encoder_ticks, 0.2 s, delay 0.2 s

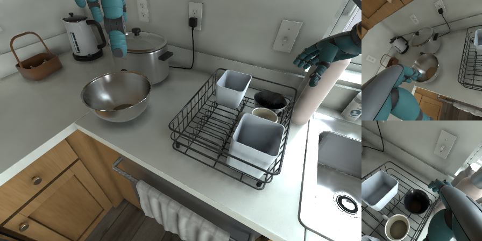R joints 68 69 -22 76 69 -98 36, 467 -446 257, 6 39 -92, 83 -53 -17, 96, tips 15 -36 106, 21 130 107, 4 130 108, -13 131 105, -31 126 83. L joints 147 15 -90 80 -72 98 -113, 384 -8 439, 0 0 -100, -100 0 0, 96, tips 15 12 123, 21 -106 124, 4 -106 125, -13 -107 122, -28 -104 102. Torso joints 783. Camera 134 -24 512, 69 -18 -71, -25 -97 0
2816,2833,1796,2917,2839,928,2457,96,15,-36,106,21,130,107,4,130,108,-13,131,105,-31,126,83,3715,2214,1028,2956,1226,3167,760,96,15,12,123,21,-106,124,4,-106,125,-13,-107,122,-28,-104,102,783

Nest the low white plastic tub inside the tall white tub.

2919,2637,1651,2818,2629,927,2539,96,15,-36,106,21,130,107,4,130,108,-13,131,105,-31,126,83,3717,2213,1029,2956,1227,3168,761,96,15,12,123,21,-106,124,4,-106,125,-13,-107,122,-28,-104,102,782
